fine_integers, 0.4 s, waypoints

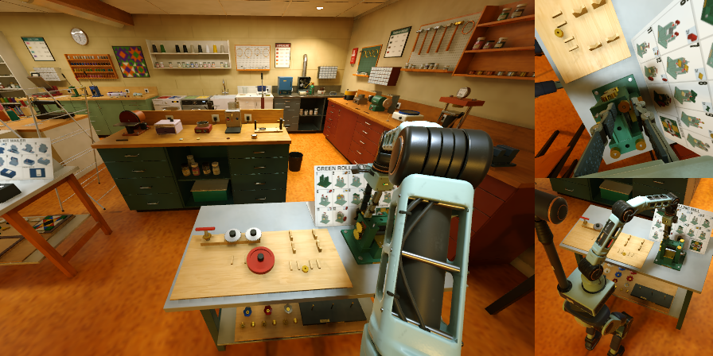R 578 -203 192, 0 0 -100, 100 4 0, 35. Base. Camera 9 143 678, 84 8 -54, 9 -100 0
57807,-20305,19191,21795,22620,-21,3489,0,0,0

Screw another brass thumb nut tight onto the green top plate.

57741,-20298,19217,17018,26395,-20,1589,-18,-1,0
